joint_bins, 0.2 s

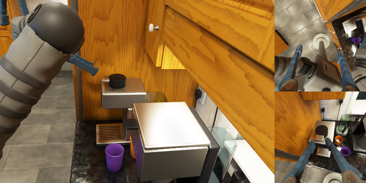R joints 140 7 -101 113 -127 103 -102, 482 48 364, 79 -8 -61, -10 -99 0, 38. L joints 163 49 -109 104 -98 153 -158, 287 256 487, 0 0 -100, 45 -89 0, 124. Camera 157 -681 723, 53 69 -50, 82 -57 8

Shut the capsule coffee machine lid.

130 134 137 138 130 129 124 160 128 128 128 128 128 128 128 255
